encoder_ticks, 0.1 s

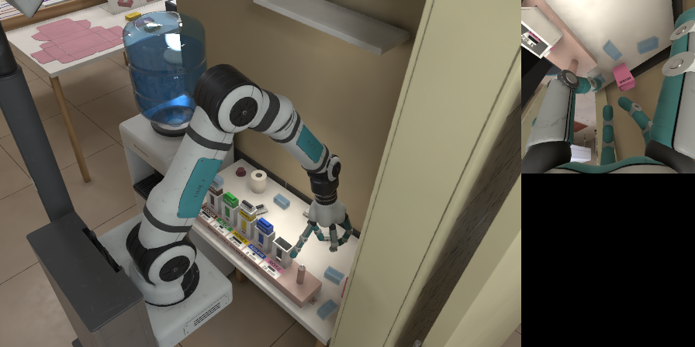R joints 7 23 120 -24 37 99, 509 -118 199, 1 -25 -97, 4 -97 25, 38, tips 0 -30 145, 112 -37 130, 15 20 145, -15 20 145, -112 -37 130. Torso joints 785. Base. Camera -191 -551 1185, 51 53 -68, 74 -68 3
2130,2309,3412,1776,2471,3179,38,0,-30,145,112,-37,130,15,20,145,-15,20,145,-112,-37,130,785,0,0,2048

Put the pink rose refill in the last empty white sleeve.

2173,2330,3382,1764,2472,3154,43,0,-30,147,113,-37,129,17,23,147,-17,23,147,-113,-37,130,785,0,0,2048
